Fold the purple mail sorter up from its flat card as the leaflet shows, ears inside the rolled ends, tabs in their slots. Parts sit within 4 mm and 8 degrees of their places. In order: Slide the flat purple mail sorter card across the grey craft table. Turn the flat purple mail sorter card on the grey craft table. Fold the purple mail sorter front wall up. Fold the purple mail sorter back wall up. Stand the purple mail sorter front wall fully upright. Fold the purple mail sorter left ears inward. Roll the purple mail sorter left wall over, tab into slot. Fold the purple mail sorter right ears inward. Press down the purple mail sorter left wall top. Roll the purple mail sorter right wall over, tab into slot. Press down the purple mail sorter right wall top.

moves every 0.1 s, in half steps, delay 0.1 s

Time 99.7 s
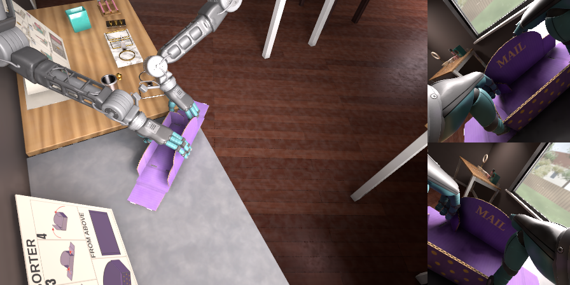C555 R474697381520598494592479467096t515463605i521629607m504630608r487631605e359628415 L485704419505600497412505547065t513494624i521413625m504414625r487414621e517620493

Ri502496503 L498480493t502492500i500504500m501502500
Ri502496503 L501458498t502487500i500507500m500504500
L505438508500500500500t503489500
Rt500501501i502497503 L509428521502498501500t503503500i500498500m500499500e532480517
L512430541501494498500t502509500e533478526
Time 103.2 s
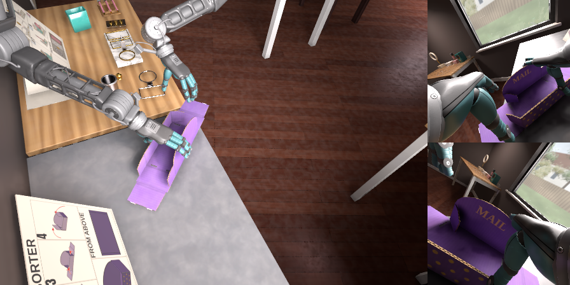C555 R474697381521598493592478468096t515463605i521629607m504630608r487631605e359628416 L478679427499597475415512552096t515512623i521397625m504394625r487394621e523616513

L457464457470514510500e454512540
L460458459469516509500e452512546
L467454464468516505500e448508551
L474450468468516500500e443504553
L482450474468518494500e439498558
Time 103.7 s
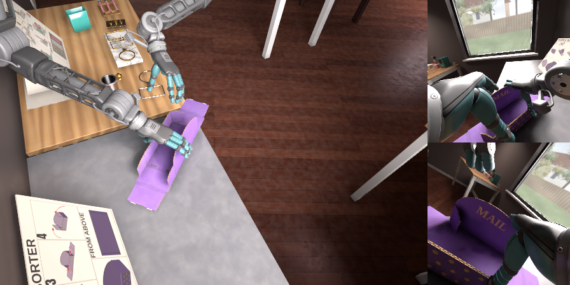C555 R474697381521598493592478468096t515463605i521631607m504630608r487631605e359628416 L466666414486585449423523560096t515512623i521397625m504394625r487394621e507619527

Ri501495504 L491450479468520488500e436494559
L500452483470522482500e434490558
L508456486472522478500e435488552
L513464488476524473500e440486543
L516476491480528469500e446488533
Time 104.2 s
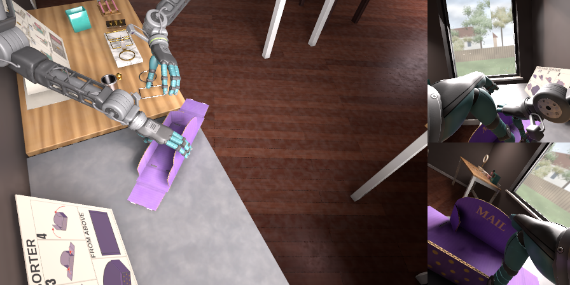C555 R474697381521598493592478468096t515463605i521630607m504630608r487631605e359628416 L466654408485573433440547565096t515512623i521397625m504394625r487394621e493618539

L519486495484528468500e452490524
L522500500491530469500e454492519
L521512506497530469500e458492514
Ri500495504 L522524515503530469500e463492507
L523534524510530469500e465494508
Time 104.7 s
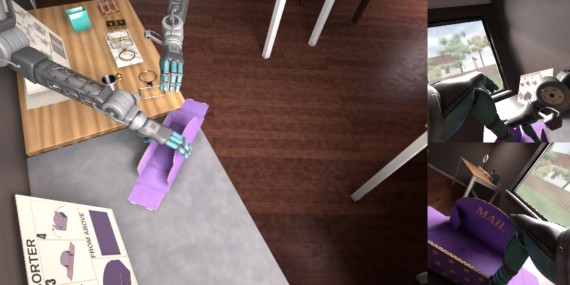C555 R474697381521598493592478468096t515463605i521630607m504630608r487631605e359628416 L473654408487572432481566573096t515512623i521397625m504394625r487394621e479614546

L524544531515528473500e467494507
L525552542520526476500e468494505
L525556551523524479500e470494505
Rt500501500i501495503 L525558557524522482500e471494504
L524556561525520484500e473492504
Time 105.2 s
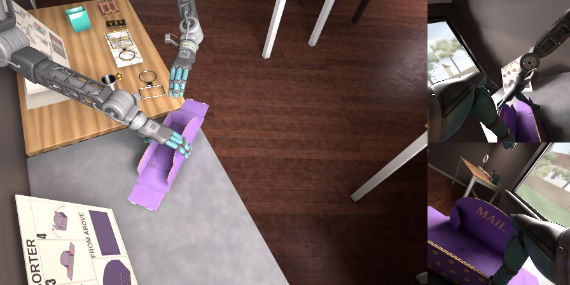C555 R474697381521598493592478468096t515463605i520630607m504630608r487631605e359628416 L479667419489584446511555583096t515512623i521397625m504394625r487394621e472613547

L523552563527516487500e475492503
Ri502496503 L523548563527514491500e478494502
Rt501500500i502497503 L520542559524512494500e482496502
L516534553521510495500e485496501
L510528545519508496500e487496501
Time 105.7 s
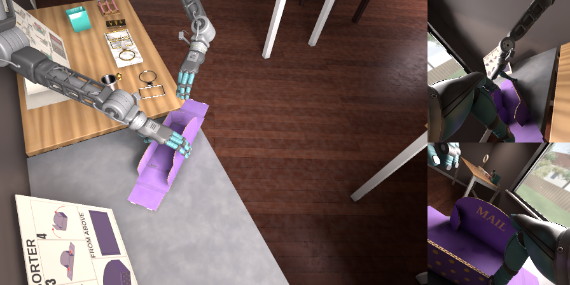C555 R474697381521598493592478468096t515463605i521629607m504630608r487631605e359628416 L486680436491594468528533590096t515512623i521397625m504394625r487394621e466611548

L508520535514506497500e491498501
L506512524510504497500e493498502
Ri501496503 L501506513
hold
hold
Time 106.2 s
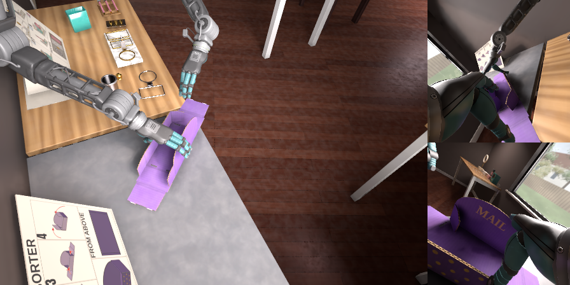C555 R474697381521598493592478468096t515463605i521630607m504630608r487631605e359628416 L487684443492597477532524592096t515512623i521397625m504394625r487394621e464611549

hold
hold
hold
Ri501497503
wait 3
Lt500490501i500504500m500506500r500507500
Ri501495504 L497500503t500484501i500511500m500512500r500513500
Lt500485501m500512500r500513500
Lt500487500i500507499m500512500r500513500
L499500502t500494500i500509499m500512500r500512500
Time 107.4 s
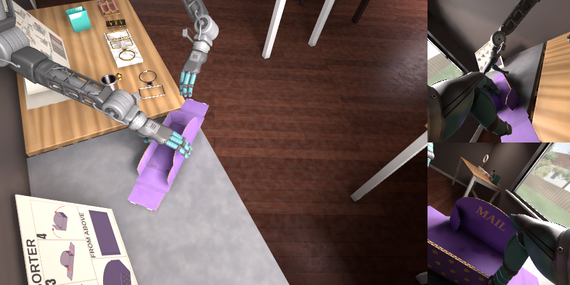C555 R474697381521598493592478468096t515463605i521630607m504630608r487631605e359628416 L487684443492597477532524592075t515496624i521408626m504406625r487407621e464610549

Ri501495504 Lt500494500i500505500m500510500r500505500
Rt499500500 Li500504500m500505500r500504500
Lt500496500i500502500m499500500
Lt500488499i500507500m500502499
Lt500498500i500502500m500502500
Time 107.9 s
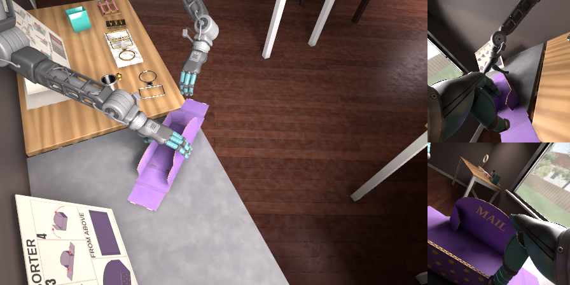C555 R474697381521598493592478468096t515463605i521630607m504630608r487631605e359628416 L487684443492597477532524592057t515488624i521415625m504416625r487417621e464610549

L497504501t500503500i500501500m500501500
Ri501495503 L497528497e528506500
L494552493e539514494
Ri501495503 L496562494e525518484
L493560491499498502500e509520476
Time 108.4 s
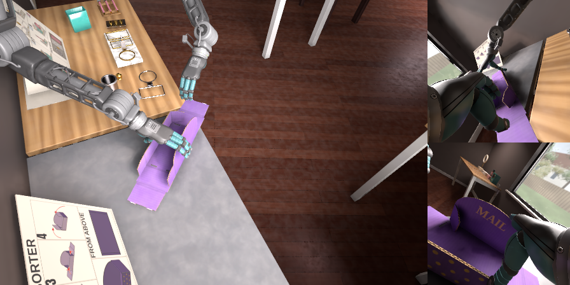C555 R475697381521598493592478468096t514463605i521629607m504630608r487631605e359628416 L487691441492597477532524592056t515489624i521418625m504417625r487417621e468612548

Rt500501500 L495554492
Ri501497503 L495544496
L496524499
L497508501
Rt501500500
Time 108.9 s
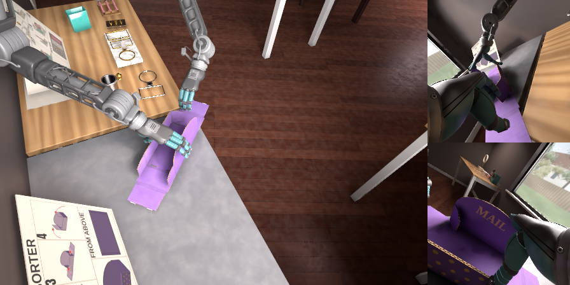C555 R474697381520598493592478468096t514463605i521630607m504630608r487631605e359628416 L486702440492597477531525592056t515489624i521418625m504417625r487417621e470616543

Ri501496503
L497502501
L493510495
L485516488e513508490
L485512479e525510490
L488506476e517510485
Ri501497503 L487502472e502512479
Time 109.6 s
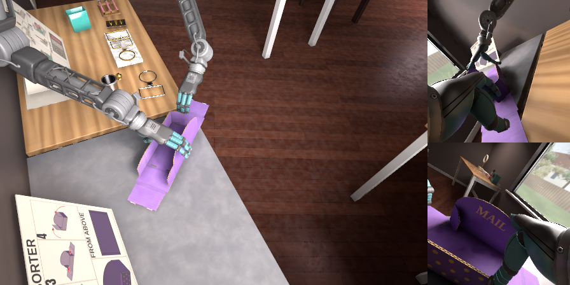C555 R474697381520598493592478468096t515463605i521629607m504630608r487631605e359628416 L484704436492597477531525592056t515489624i521418625m504418625r487417621e473618540

L486500471e495512479
L489500474m501500500e501512481
L488500476e508510484
L489500474e512510485
L489500474e511510483
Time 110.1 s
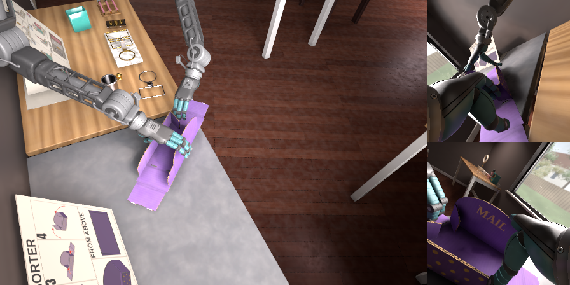C555 R474697381520598493592478468096t515463605i521631606m504630608r487631605e359628416 L481704429492597477531524592055t515489624i521420625m504418625r487417621e473620536

L489500474i501497500e509508482
Ri501495504 L489496479m499500500e510506487
L493472491497500501500i501497500
L503450508495500502500
L514450531492500503500
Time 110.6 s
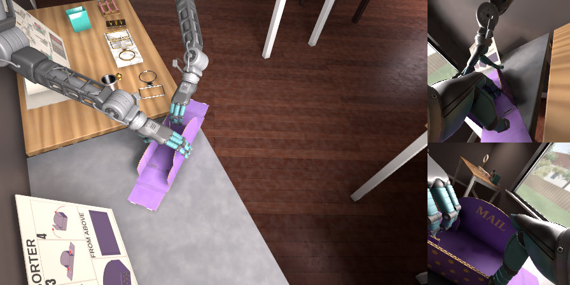C555 R474697381520598493592478468096t515463605i521630607m504630608r487631605e359628416 L479702423492597476531525592056t515489624i521418625m504418625r487417621e475622534

L524462550490502505500
Ri500495504 L534482573485502505500i500501500
Rt499501500 L542498591483500506500e533454564
L544508601483500506500e505458553
L547514600483500506500
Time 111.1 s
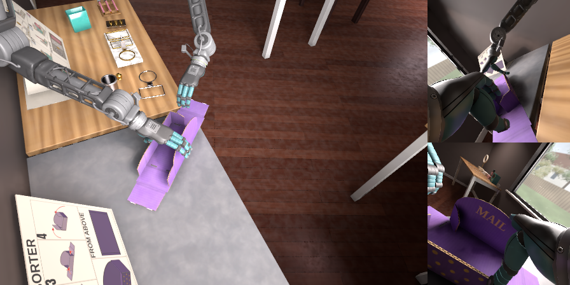C555 R475697381521598493592478468096t515463605i521630607m504630608r487631605e359628416 L486693437488593466530537588056t515489624i521417625m504418625r487417621e483612548

L548528598481500505500
L545544595480500507500
Rt501500500i502496503 L538560585480500507500
L534566573485500505500
L519546544492500503500
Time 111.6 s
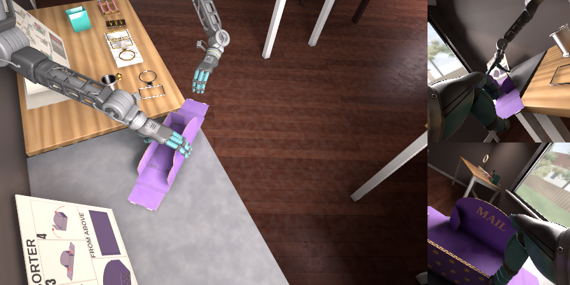C555 R475697381521598493592478468096t514463605i521629607m504630608r487631605e359628416 L499703463481583447527556579056t515489624i521417625m504418625r487417621e478612549

L506518517
L499504504
hold
hold
hold
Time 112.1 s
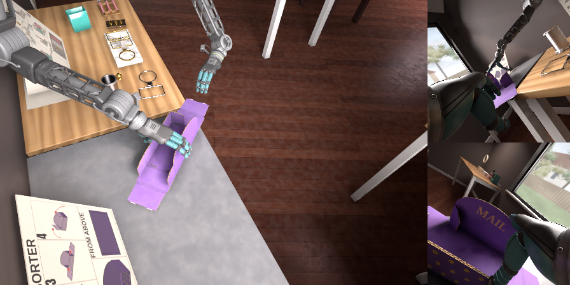C555 R474697381521598493592478468096t515463605i521629607m504630608r487631605e359628416 L501707467481582446527558577056t515489624i521417625m504418625r487417621e479613547

L499536502495500502500
L497570501488500504500
L496576494486500503500
L496570494490500503500
L494558487492500503500
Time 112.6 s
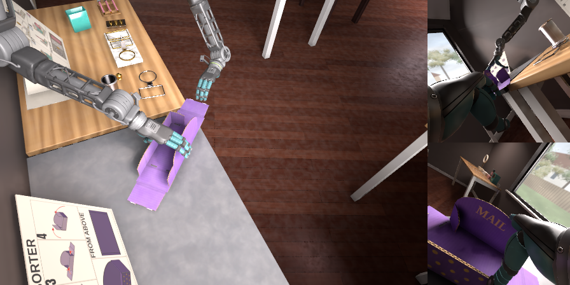C555 R474697381521598493592478468096t515463605i521630607m504630608r487631605e359628416 L501721466479576438525565572056t515489624i521417625m504418625r487417621e484623530

Ri501497503 L492544477
L488526470
L483510466502500501500
L487484473
Ri501495503 L492454482503500499500e456484558
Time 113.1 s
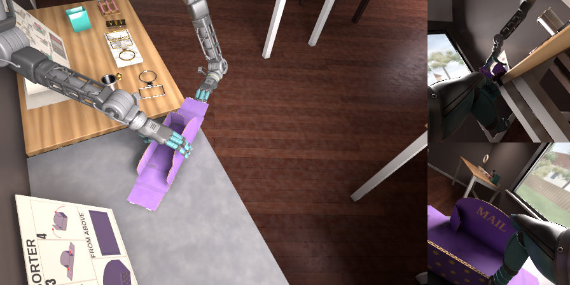C555 R474697381520598493592478468096t514463605i521631607m504630608r487631605e359628416 L498727458478574437524567570056t515489624i521417625m504419625r487417621e488627519

Rt501500500 L492440486505500498500m501498500e451476575
L491436490507500498500e459472572
L491438484507500498500
L488440476505500498500
Ri502497503 L484444468505498498500
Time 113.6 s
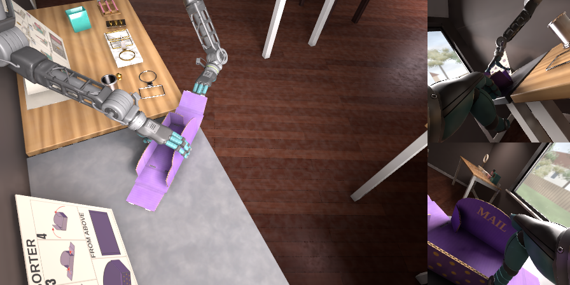C555 R474697381520598493592479468096t515463605i521629607m504630608r487631605e359628416 L496712453479578441525563574056t515489624i521417625m505418625r487417621e478621535

L483450466508498497500
L482452463508500497500
L479454460507500498500m499499501
L480458458507500498500
L483460457505500498500
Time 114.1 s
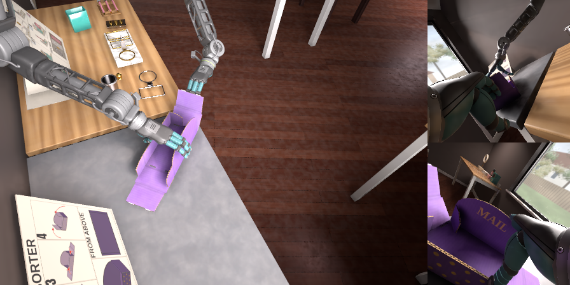C555 R474697381520598493592479468096t515463605i521630607m504630608r487631605e359628416 L491698441481583447526556579056t515489624i521417625m504417626r487417621e476615545

L487472472503500499500m500499500
hold
L497498501
L499500502
Lm500499499
R495510509498498499500
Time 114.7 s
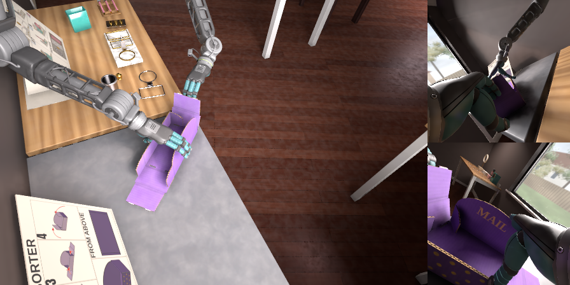C555 R474697381520598493592479468096t515463605i521630607m504630608r487631605e359628416 L489694437482584448527555579056t515489624i521417625m504418626r487417621e478615545

R495508509497500497500
R495504509496500494500
R495502507496498494500
R496498505497498492500
R497496503497500492500i500499501
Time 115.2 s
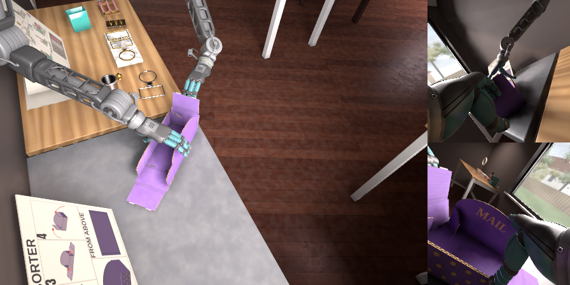C555 R474697382524597491591474469096t515463605i522628609m504630608r487631605e357628417 L489694438482584448527555579056t515489624i521417625m504417625r487417621e477615545

Ri499500500
R499500502i499501499 Lm501500501
hold
Ri500501499
hold
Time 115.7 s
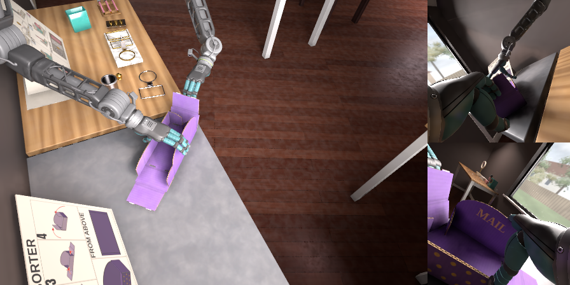C555 R473696382527596490591471469096t515463605i521628608m504630608r487631605e357628418 L489694438482584448527555579056t515489624i521417625m504418626r487417621e477615545

Ri500501499
hold
R502502501
Ri499500500 Lm499500500
R502500501
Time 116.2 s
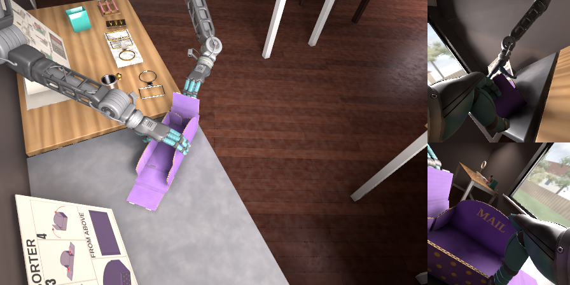C555 R474696382527596490591471469096t515463605i521630607m504630608r487631605e357628418 L489694438482584448527555579056t515489624i521417625m505418626r487417621e477615545

hold
Rt501501501
Lm500499499
R500500500501500498500
R500498500500500496500t501500500i501500501
R500494500497500492500
R500492500495500490500i501499501
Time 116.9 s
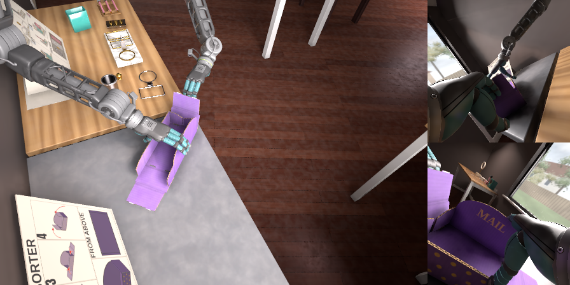C555 R474696382529595490590469469096t515463605i521631607m504630608r487631605e356627418 L489694438482584448527555579056t515489624i521417625m504418625r487417621e477615545

R500492500497500490500
Lm501499501
hold
R502502501 Lm501499501
R502504501 Lm500499500
R500506500
